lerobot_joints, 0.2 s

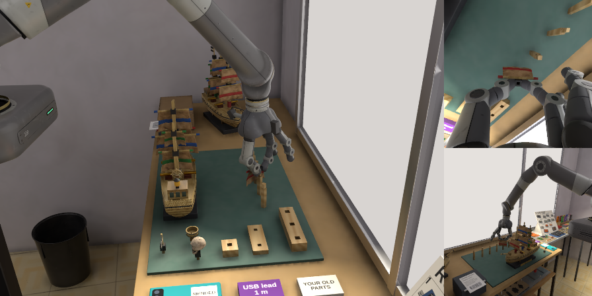R joints -33 57 -19 85 17 44 -57, 657 230 101, 5 5 -100, 69 72 7, 7, tips 0 -17 175, 30 94 176, 0 14 178, -30 94 176. Torso joints 845. Base. Camera 598 -830 668, -4 90 -43, 100 3 -3
{"j1.pos": -33.1, "j2.pos": 57.3, "j3.pos": -18.6, "j4.pos": 85.3, "j5.pos": 16.8, "j6.pos": 44.3, "j7.pos": -56.6, "grip.pos": 5, "thumb_x.pos": 0.0, "thumb_y.pos": -16.8, "thumb_z.pos": 175.2, "index_x.pos": 30.3, "index_y.pos": 94.3, "index_z.pos": 176.2, "middle_x.pos": 0.0, "middle_y.pos": 13.8, "middle_z.pos": 177.7, "ring_x.pos": -30.3, "ring_y.pos": 94.5, "ring_z.pos": 175.9, "t1.pos": 845.3, "forward.pos": 0.0, "left.pos": 0.0, "turn_left.pos": 0.0}

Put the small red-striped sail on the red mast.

{"j1.pos": -35.2, "j2.pos": 53.9, "j3.pos": -20.2, "j4.pos": 87.6, "j5.pos": 16.3, "j6.pos": 45.8, "j7.pos": -53.3, "grip.pos": 0, "thumb_x.pos": 0.0, "thumb_y.pos": -9.8, "thumb_z.pos": 172.2, "index_x.pos": 30.3, "index_y.pos": 93.3, "index_z.pos": 177.2, "middle_x.pos": 0.0, "middle_y.pos": 0.8, "middle_z.pos": 172.7, "ring_x.pos": -30.3, "ring_y.pos": 93.7, "ring_z.pos": 176.4, "t1.pos": 845.4, "forward.pos": 0.0, "left.pos": 0.0, "turn_left.pos": 0.0}
